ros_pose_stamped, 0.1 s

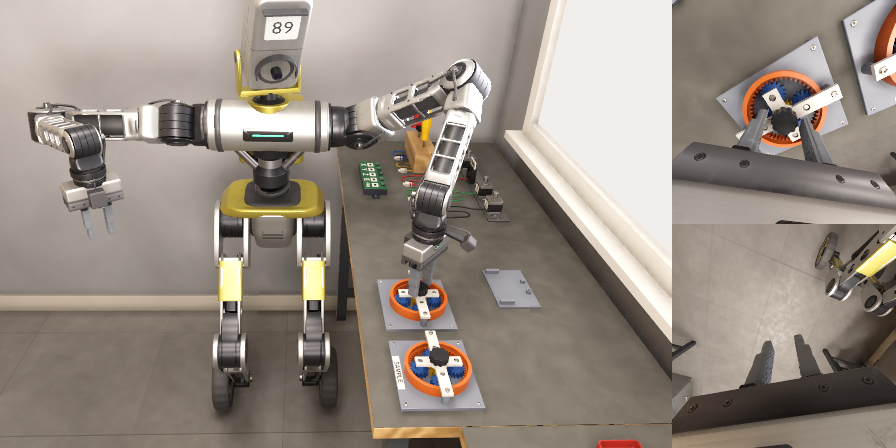R 289 -360 116, 0 0 -100, -53 84 0, 30. L 412 333 56, 0 0 -100, 73 -68 0, 46. Base. Camera 1363 63 773, -86 7 -51, 6 100 4
right_pose: {position: {x: 0.2893, y: -0.3604, z: 0.1163}, orientation: {x: -0.278, y: 0.960, z: 0.000, w: 0.001}}
right_gripper: {position: 0.0296}
left_pose: {position: {x: 0.4125, y: 0.3327, z: 0.0562}, orientation: {x: 0.916, y: 0.401, z: 0.001, w: 0.002}}
left_gripper: {position: 0.0457}
base: {forward: 0.0000, left: 0.0000, turn_left: 0.000}

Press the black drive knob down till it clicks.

right_pose: {position: {x: 0.2893, y: -0.3604, z: 0.1162}, orientation: {x: -0.279, y: 0.960, z: 0.000, w: 0.001}}
left_pose: {position: {x: 0.4125, y: 0.3327, z: 0.0552}, orientation: {x: 0.916, y: 0.401, z: 0.001, w: 0.002}}
base: {forward: 0.0001, left: 0.0000, turn_left: 0.000}
